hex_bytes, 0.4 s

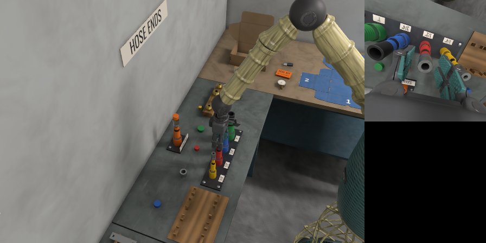R 125 1212 1036, 0 100 -1, -38 0 -92, 55. Base. Camera 1388, -3 72 69, 100 4 0

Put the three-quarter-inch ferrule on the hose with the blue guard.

7D48306818008008007C9800800800
